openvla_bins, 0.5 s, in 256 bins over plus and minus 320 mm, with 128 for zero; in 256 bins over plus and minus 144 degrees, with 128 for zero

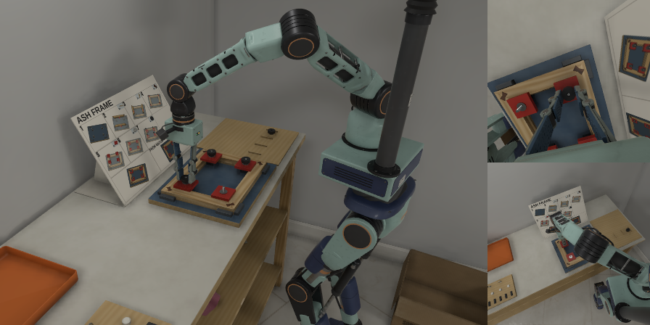R -178 37 1322, -3 86 50, -90 -24 36, 29. Base. Camera 772, 4 -86 -50

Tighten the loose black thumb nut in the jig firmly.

128 128 128 128 119 123 82 128 128 128
